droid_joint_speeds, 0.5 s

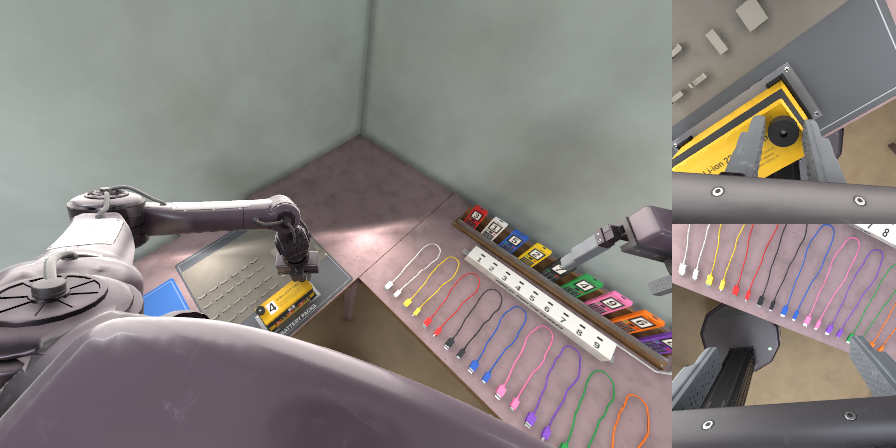R joints -19 129 25 116 -73 33 137, 418 -325 1256, 0 0 -100, 0 -100 0, 110. L joints 48 54 -81 103 -69 -29 155, 370 227 906, 0 0 -100, 39 -92 0, 31. Torso joints 908. Base. Head 20 54. Camera 124 25 1609, 54 20 -81, 34 -94 0

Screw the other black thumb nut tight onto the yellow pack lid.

[0.00, 0.00, 0.00, 0.00, 0.00, 0.00, 0.00, 0.00, 0.07, 0.00, -0.09, 0.00, 0.03, 0.02, -0.88, 0.78, 0.000, 0.000, 0.000, 0.000, 0.00, 0.00]
